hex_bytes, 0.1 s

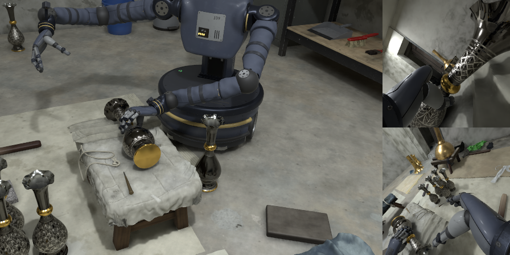R -497 566 1351, 69 54 -49, -68 24 -69, 96, tips 15 -12 123, 21 106 124, 4 106 125, -13 107 122, -28 104 102. L -201 770 1177, -39 70 -60, 69 66 31, 26, tips 15 -21 124, 21 -56 126, 4 -66 126, -12 -77 122, -27 -81 109. Camera 1056, 3 53 85, 100 -6 0

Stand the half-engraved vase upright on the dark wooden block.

800800800800800800000800800800800800800800800800800800800800800800800800800800800800C1B800800800800800800800800800800800800800800800
